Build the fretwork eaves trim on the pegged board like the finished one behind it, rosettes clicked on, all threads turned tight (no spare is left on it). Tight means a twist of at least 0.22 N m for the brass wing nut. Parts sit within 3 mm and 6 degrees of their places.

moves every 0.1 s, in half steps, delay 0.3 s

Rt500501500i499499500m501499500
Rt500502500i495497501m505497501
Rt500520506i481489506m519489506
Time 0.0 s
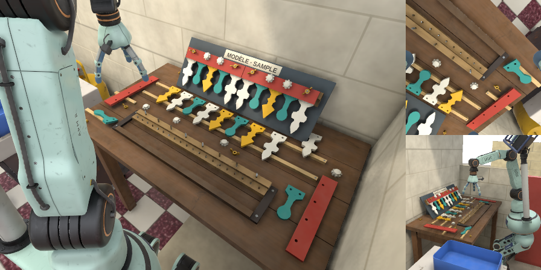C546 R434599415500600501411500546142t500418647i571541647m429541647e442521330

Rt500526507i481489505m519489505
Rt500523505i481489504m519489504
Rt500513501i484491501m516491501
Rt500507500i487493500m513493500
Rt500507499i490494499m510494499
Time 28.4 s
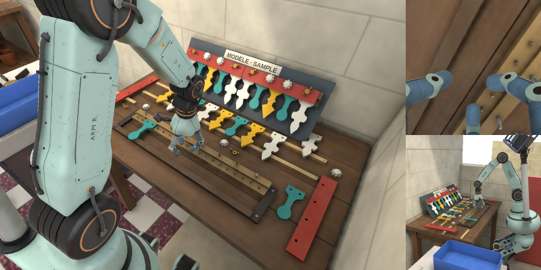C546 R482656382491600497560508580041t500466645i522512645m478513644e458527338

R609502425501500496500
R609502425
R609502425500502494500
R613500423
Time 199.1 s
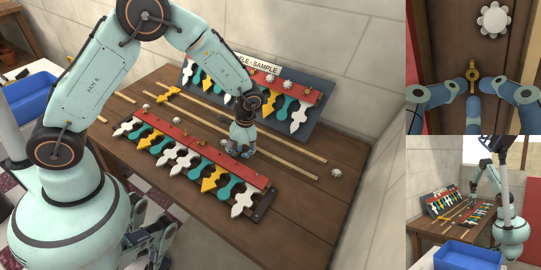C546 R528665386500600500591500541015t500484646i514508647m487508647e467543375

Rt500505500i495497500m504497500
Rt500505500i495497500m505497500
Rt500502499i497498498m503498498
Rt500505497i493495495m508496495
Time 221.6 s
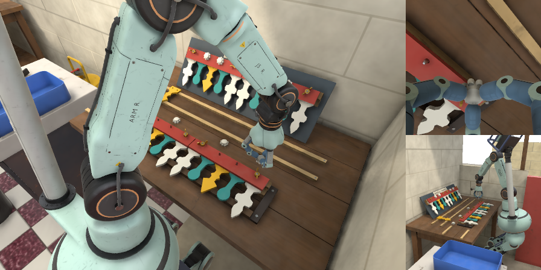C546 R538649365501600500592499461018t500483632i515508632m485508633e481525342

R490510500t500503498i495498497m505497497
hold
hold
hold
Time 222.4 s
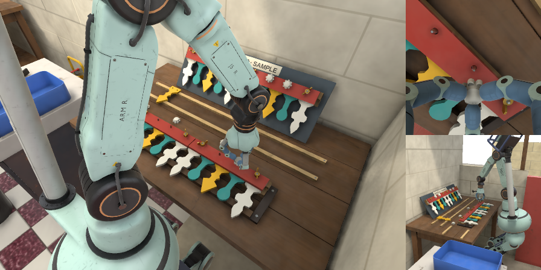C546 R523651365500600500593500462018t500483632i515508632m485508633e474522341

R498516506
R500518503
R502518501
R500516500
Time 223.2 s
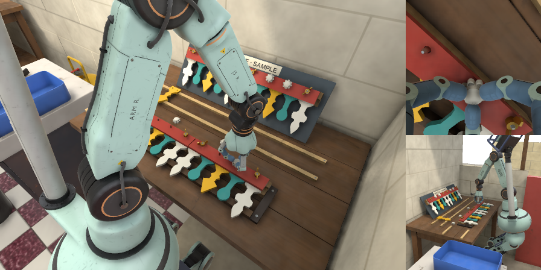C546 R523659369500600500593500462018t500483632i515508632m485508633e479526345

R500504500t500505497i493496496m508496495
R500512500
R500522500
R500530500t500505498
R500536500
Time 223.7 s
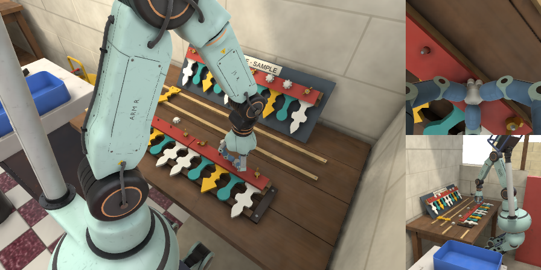C546 R523659369500600500593500462018t500483632i515508632m485508632e480526346

R500534500
hold
hold
R501522498
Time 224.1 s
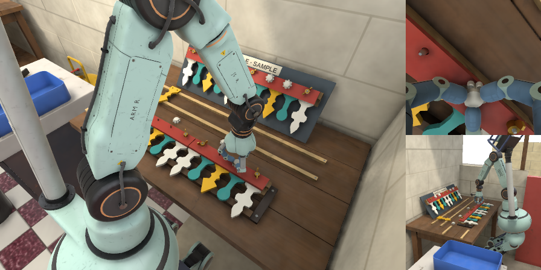C546 R523660369500600501593500462018t500484628i515508630m484509630e481526346

R501512498
R500502500
R500494500
R500494500
Rt500503499i494497496m506497496
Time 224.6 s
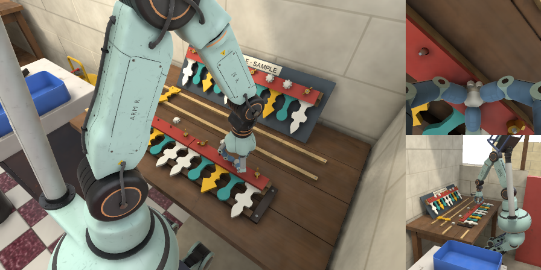C546 R523660369500600500593500462018t500484629i515508631m485508631e480526346

Rt500502499i495498497m505497497
hold
Ri496498497m504498497
Rt500501499i499499499m501499499
Rt500499500i501501500m499501500
R500498500t500497500i503502500m497502500
Rt500496500i504502500m497502500
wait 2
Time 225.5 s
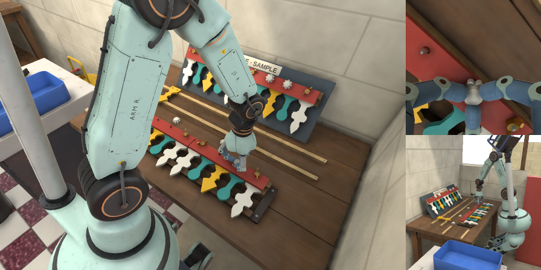C546 R523659369500600500593500462017t500484632i515508633m485508633e480526346

Rt500496500
R497494500
R497480500t500496500
R496466502t500496500
R493458513500506500500
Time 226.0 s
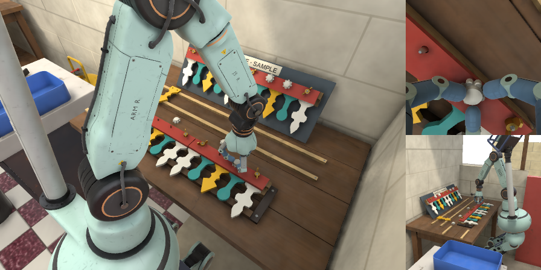C546 R523659369500600500593500462024t500482631i519510633m482510633e480526346

R494468523500518500500t500500501
R490484549500538500500
R483496576500558500500i500501500
R478500600500576500500
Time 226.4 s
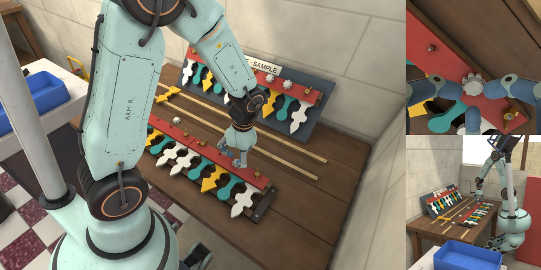C546 R523654370500600500592500461027t500478632i519510633m482510633e476524343

R477502609500584500500
R478516593500572500500
R482530566502554501500
R490536537502532501500
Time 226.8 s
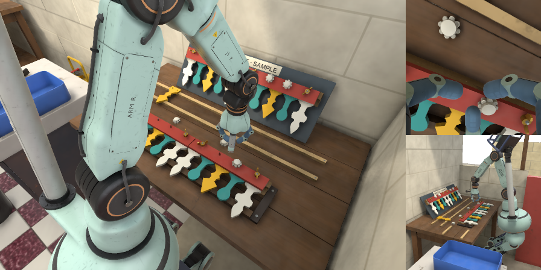C546 R519651389501600500562499421026t500479633i519511633m482510633e476526350

R497536515502514501500
R499522504
hold
hold
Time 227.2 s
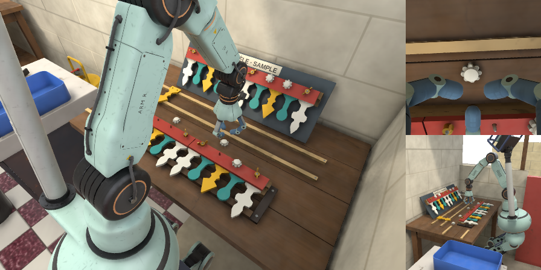C546 R516656401500600499533499405026t500479633i519511633m482510633e479530357

hold
R501508498500486500500
R500516497500468500500
R497524498500452500500
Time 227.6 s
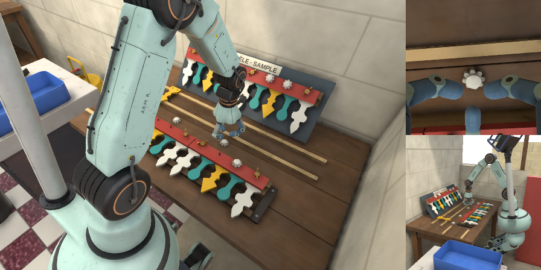C546 R515659402500600500531500405026t500479633i519511633m482510633e480531358

R497532498501446498500
R500534497501462498500
R501528498500486500500
R500516500500496500500
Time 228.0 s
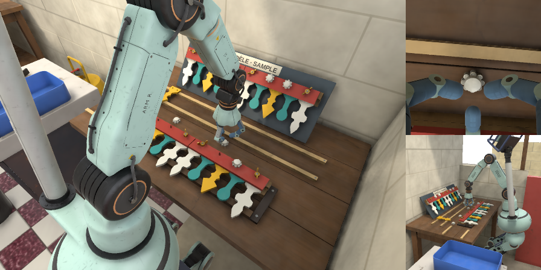C546 R515662401500600500551500414026t500479633i519511633m482510633e481533360

hold
hold
R500500500
Rt500505500i495497500m505498500
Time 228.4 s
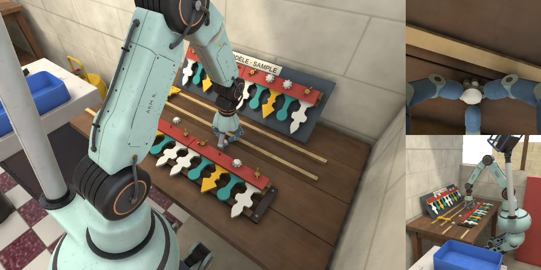C546 R515668401500600500565500424026t500479633i519511633m482510633e483535363

hold
Rt500505500m505498500
Rt500501500i495497500m502499500
Rt500500499i498499498m502499498
Rt500502497i495497496m505497496
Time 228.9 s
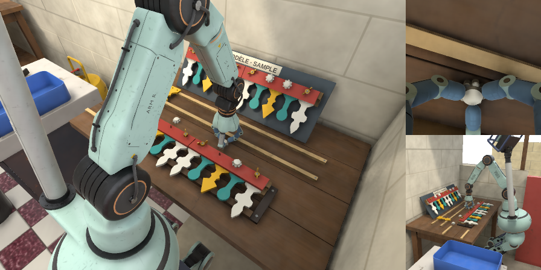C546 R515669401500600500565500424020t500482633i515509633m485509633e483535363

R500498500
R500486500t500504498m505497497
R500472497500502500500
R495450487500506500500
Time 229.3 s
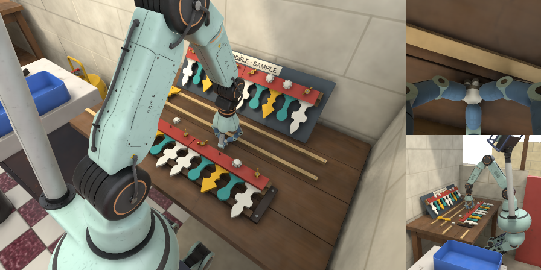C546 R515668401500600500565500424018t500482632i514508633m486508633e483535363

R491434471500510500500
R483438448500518500500
R477456429499526502500i494497496
R473476421499530502500t500505497i493496495m506496496
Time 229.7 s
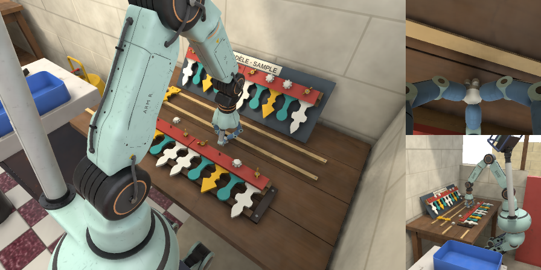C546 R515662400500600500564500423018t500483632i514508633m486508633e480532359

R473492421500528500500m507495496
R480500442498520499500t500504497m506496496
R488500465497514500500t500504498i495497496m505497497
R494500484
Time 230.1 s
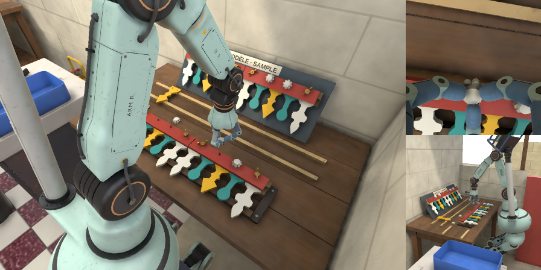C546 R510652386500600501549501413018t500483632i514508633m486508633e471523346

hold
Ri495497497
hold
hold
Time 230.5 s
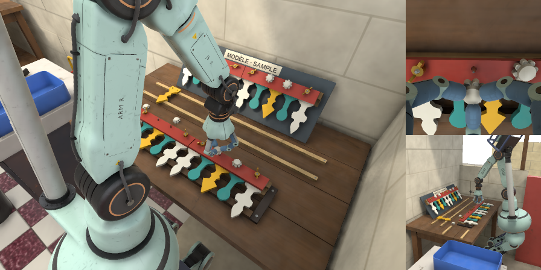C546 R507652377500600500539500408018t500482633i514508633m486508633e468521341

hold
R509506509
R516514516
R514516515
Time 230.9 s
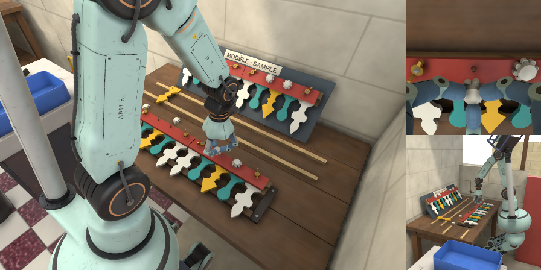C546 R507652377500600500539500408018t500483633i514508633m486508633e468521341

R507514510
R502516504
R500518500
R500518500
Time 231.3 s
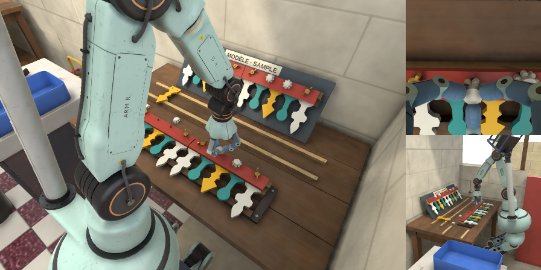C546 R509655380500600500539500408018t500483633i514508633m486508633e472523345

R500514500
R500510500
hold
hold
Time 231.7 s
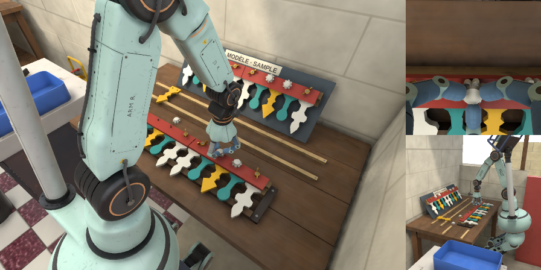C546 R509658380500600500539500408018t500483633i514508633m486508633e473524347

R500512500t500504497i494495495m506495496
R500522500t500505497i493495495m507495496
R500530500
R500534500m508496496
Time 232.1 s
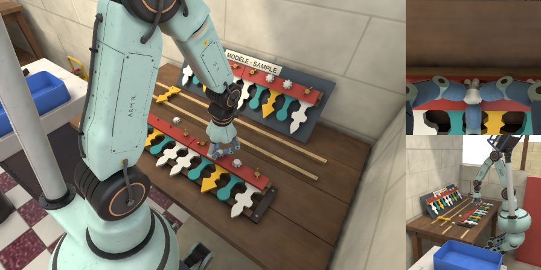C546 R509659380500600500539500408018t500483632i514508633m486508632e474525347

R500534500i493496497
hold
hold
hold
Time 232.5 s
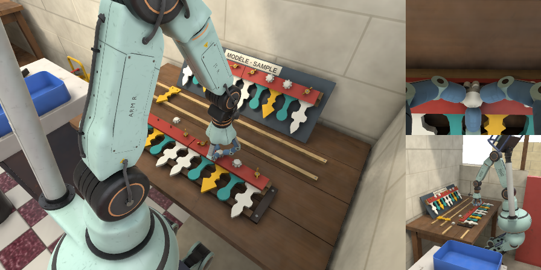C546 R509661380501600501539500408019t500482630i515509630m485509630e475525348

R501520498
R501510498
R500502500
R500494500
hold
R500496500i492496495
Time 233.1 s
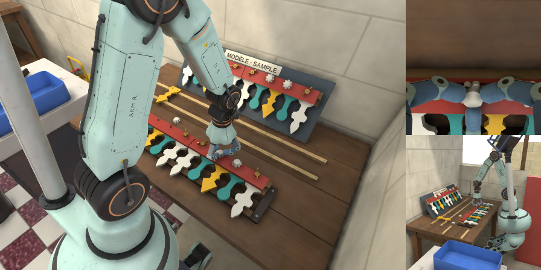C546 R509660380500600500539500408018t500482630i514508630m485509630e475525348

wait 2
Rt500503499i496498498m504498498
Rt500500499i500499500m501500500
Rt500498500i502501500m498501500
Rt500496500i503502500m497502500
hold
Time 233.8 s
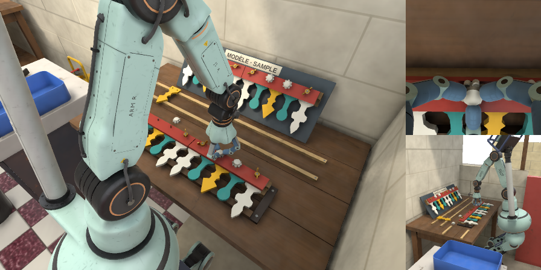C546 R509660380500600500539500408018t500483632i514508632m485508632e474525348

Rt500498500m498501500
Ri501501500
hold
R500492500i501500500m499500500
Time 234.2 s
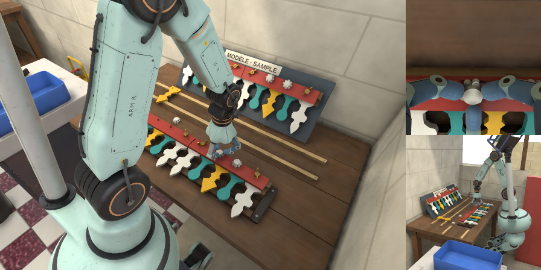C546 R509659380500600500539500408024t500479633i517510632m483510633e474525348

R500476500i501500500
R497464505500498500500
R489466512500494500500
R474476533500484500500
R453490562500470500500
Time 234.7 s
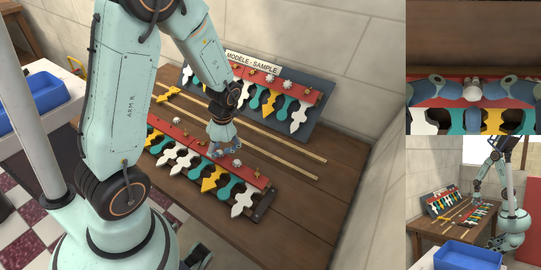C546 R509657380500600500539500408026t500479632i518510633m482510633e473524346

R434498586499456502500
R423502597500450503500
R417500606502446501500
R416500607502446501500
